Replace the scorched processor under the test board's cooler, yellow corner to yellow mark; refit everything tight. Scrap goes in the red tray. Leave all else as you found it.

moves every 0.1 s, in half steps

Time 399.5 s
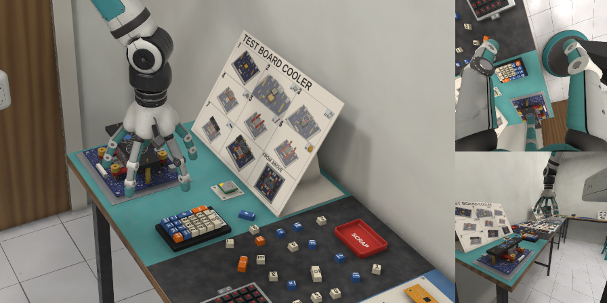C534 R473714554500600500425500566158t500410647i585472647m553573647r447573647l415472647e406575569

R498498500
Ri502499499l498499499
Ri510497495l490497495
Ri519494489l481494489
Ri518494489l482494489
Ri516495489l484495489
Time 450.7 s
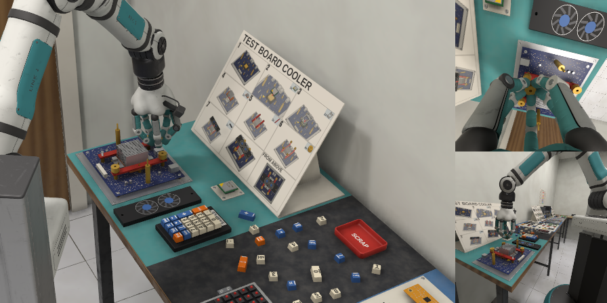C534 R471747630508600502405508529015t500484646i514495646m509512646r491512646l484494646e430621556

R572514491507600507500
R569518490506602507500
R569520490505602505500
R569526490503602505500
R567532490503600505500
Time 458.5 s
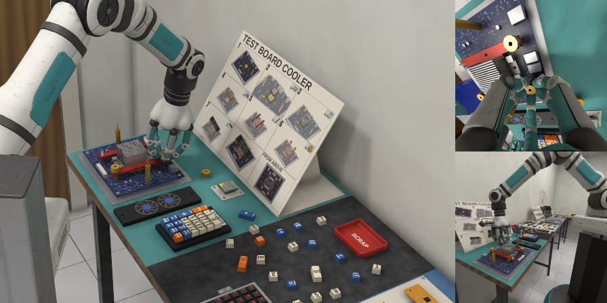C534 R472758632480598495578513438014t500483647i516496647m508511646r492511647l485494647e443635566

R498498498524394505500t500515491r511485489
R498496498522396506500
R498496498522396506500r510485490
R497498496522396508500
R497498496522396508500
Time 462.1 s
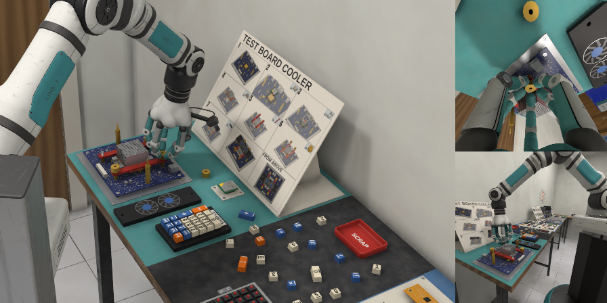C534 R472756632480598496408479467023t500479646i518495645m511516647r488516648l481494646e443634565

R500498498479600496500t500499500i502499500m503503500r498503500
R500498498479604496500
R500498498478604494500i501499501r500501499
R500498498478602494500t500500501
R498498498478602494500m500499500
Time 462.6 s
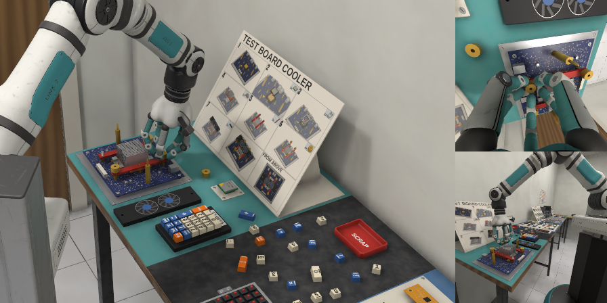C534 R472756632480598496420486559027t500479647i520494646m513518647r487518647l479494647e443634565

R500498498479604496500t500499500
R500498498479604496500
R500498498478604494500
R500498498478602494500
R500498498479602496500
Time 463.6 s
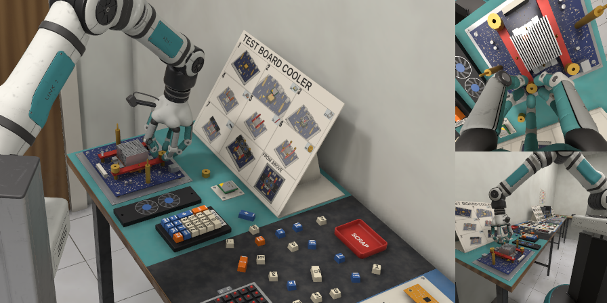C534 R472756632479598495582520554027t500478646i520494646m513517647r487518647l479494647e443634565

R500498498478604494500
R500498498478604494500
R500498498479602496500
R500498498479602496500
R500498498478602494500
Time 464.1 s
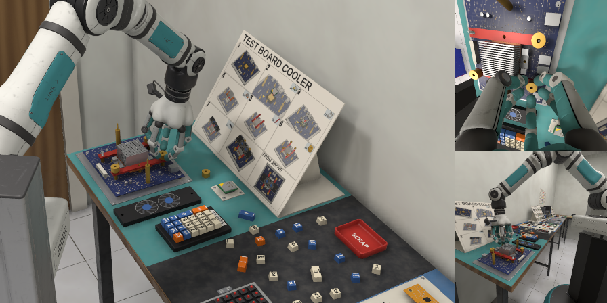C534 R472756632479598495594519470027t500478646i520494646m513517647r487518647l479494647e443634565

R498500498483590495500
R498504498487572497500
R500502498491544498500
hold
hold
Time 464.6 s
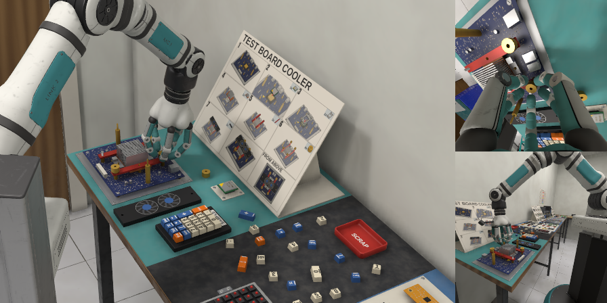C534 R472757632479598496565510424027t500478646i520494646m513517647r487518647l479494647e443634565

R500502498m499499500r500499500l501500500
R500506498t500503500i496501500m497497500r502497500l504501500
Rt500504500m497496500r503496500l505501500
Rt500504500i495501500m497496500r503496500l505501500
Rt500504500i495501500m497495500r503496500l506501500
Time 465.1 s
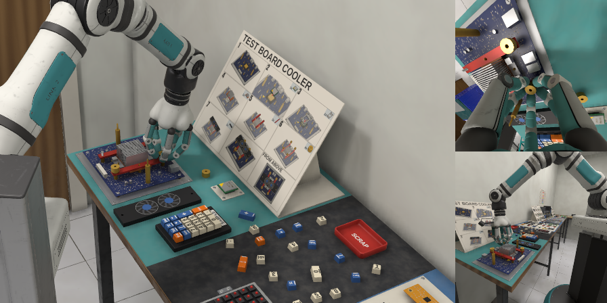C534 R472758632479598496565510425020t500481646i517494647m510514647r489514647l483495647e443635565

R500498498500494500500t500499500i499500500m500499500r503496500l501500500
R500500498504476501500t500499500r502497500
R500500498511454502500t500506497i492503495m495493495r504494496l509503495
R498500498515428503500t500511495i485505492m491487491r508489491l516506491
R498498498519408504500t500514493i480506488m488483488r511485488l520507487
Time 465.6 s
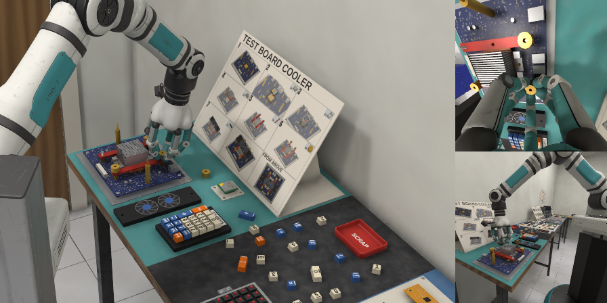C534 R472758632480598495589516458015t500483646i516496646m509513646r491512646l485495647e443635566

R500498498522400506500r511486489l519507488
R500498498522398506500i481504489
R498496498522396506500i481503489m490484489r510487490
R498496498522396506500r510488491
R497496496522396506500
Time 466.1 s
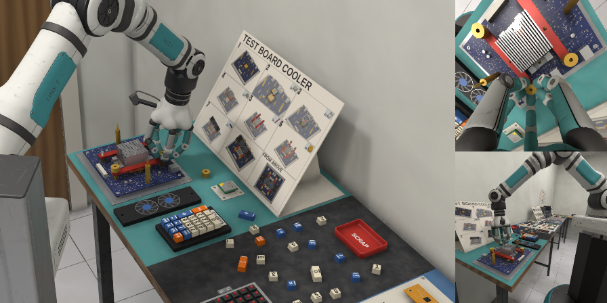C534 R472758633480598495584520551015t500483646i516496647m508512646r492511645l486495646e443635566

R497496496522396506500
R497498496524398505500
R497498496524398505500i479503487l517506490
R497496496522396506500
R497498496522396506500m488483487r508487491l516507491
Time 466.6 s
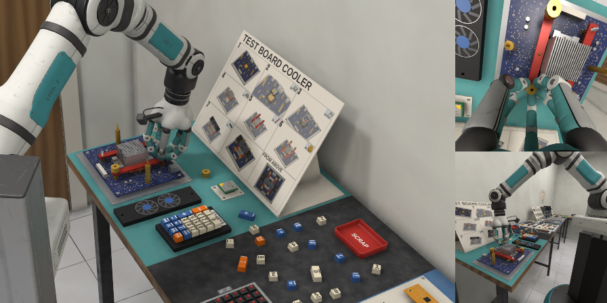C534 R472758633480598496505505600015t500484646i517496647m509513647r493512646l487495646e443635566

R497498496522396506500
R497498496522396506500
R497498496522396506500
R499498494522398506500
R499498494522398506500i479503487r508485490l516506491
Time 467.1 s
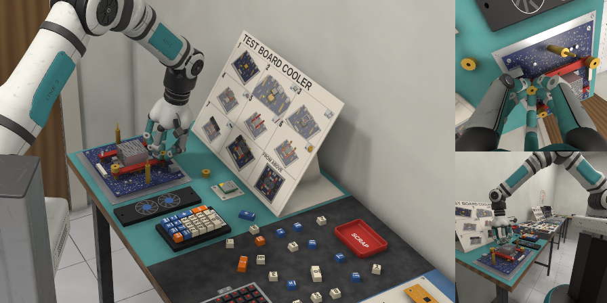C534 R472758633480598496422487562015t500485645i516497646m509513647r492513646l486496646e443635566

R499498496520396506500
R499498496520396506500
R499498496522396506500
R499498496522396506500
R499498496520400506500t500509495m488481486r511485489
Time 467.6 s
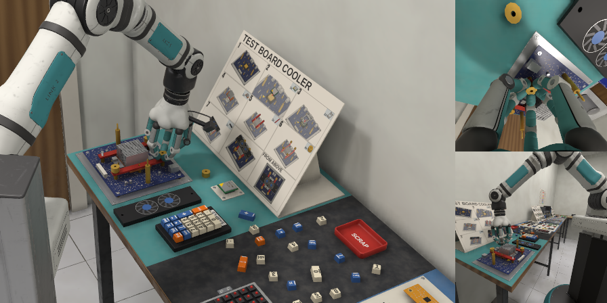C534 R472758633480598496407480470015t500485645i515497646m508513647r490513647l485496646e443635566

R499498496517416505500
R499498496513436505500i481502489r512485489l517507490
R499498496507464503500
R499498496502488502500
Ri482501490l517509489
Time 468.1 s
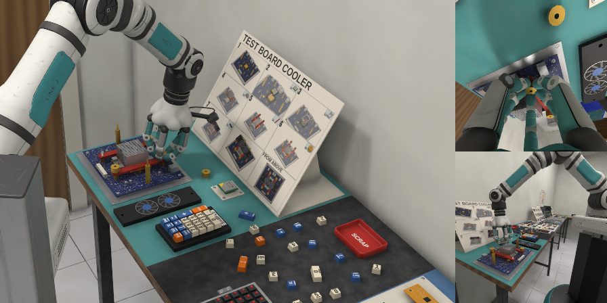C534 R472758633480598496426482435015t500485645i515497645m508513647r490513647l485495647e443634565

hold
Rt500508496i486501493m492486490r510489492l513507492
R500496498t500503499i495500498m497495497r503496498l505502498
Rt500499500i501500500m500501500r499500500l500499500
R499494496l499500500
R499492496498504500500m500500499r500500499l499500499
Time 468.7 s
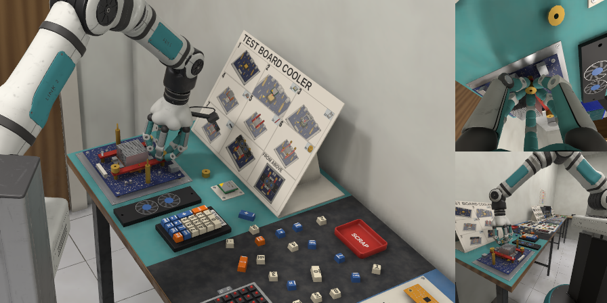C534 R472758633480598496426482435018t500483646i516497646m508514647r489514648l484495648e443634565

R500490498496524499500t500499499i500500499m501500499r500501499
R500490498491548498500t500498499i503499500m502502500r499503499l498500499
R500492498485574497500t500498499
R500496498481592496500i502499500l498499500
R500500500479600496500t500500501m501501500r499501500
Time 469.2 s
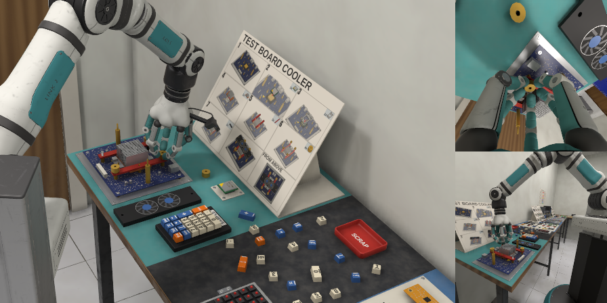C534 R472756632480598496404479481023t500480645i519496646m510516647r488516647l481494647e443634565

R500500500479604496500t500500501i501498500m502502500r499501500l498499500
R500498498479604496500t500499501i501498501l499499500
R500496498478604494500t500499501m502501500
R500498498478602494500i501499501
R498498498479602496500
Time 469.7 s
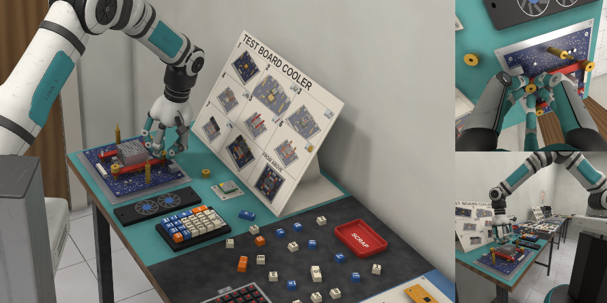C534 R472756632480598496430489571026t500479646i520494646m512518647r487517647l480493647e443634565

R500498498479604496500
R500498498478604494500
R500498498478604494500t500499500
R500498498479602496500
R500498498479602496500
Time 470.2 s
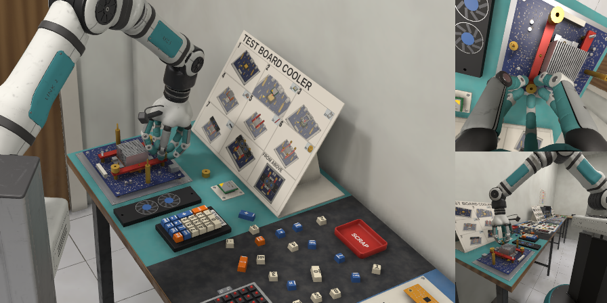C534 R472756632480598496508506599027t500479647i520494647m512518647r487517647l480493647e443634565

R500498498479604496500
R500498498479604496500
R500498498478604494500
R500498498478602494500
R498498498479602496500
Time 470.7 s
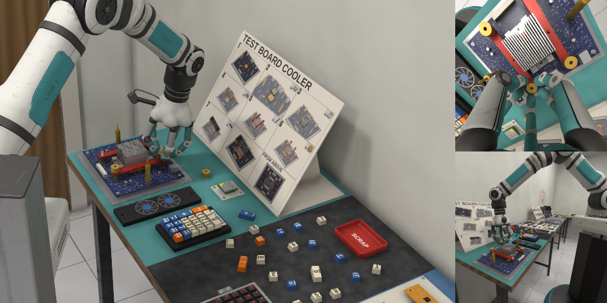C534 R472756632480598496589520540027t500478647i520494647m512518647r487517647l480493647e443634565

R500498498479604496500
R500498498478604494500
R500498498478602494500
R500498498479600496500
R500502498483584495500
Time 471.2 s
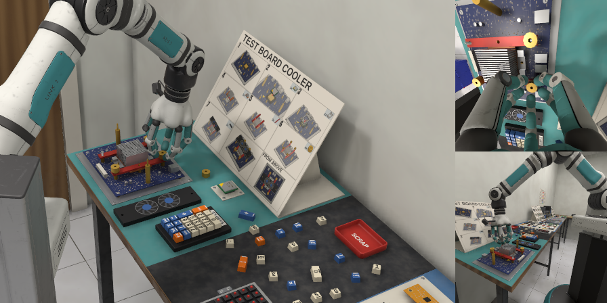C534 R472756632479598495584515447027t500478647i520494647m512518647r487517647l480493647e443634565

R500504498487564497500
R498502498493536497500
hold
hold
hold
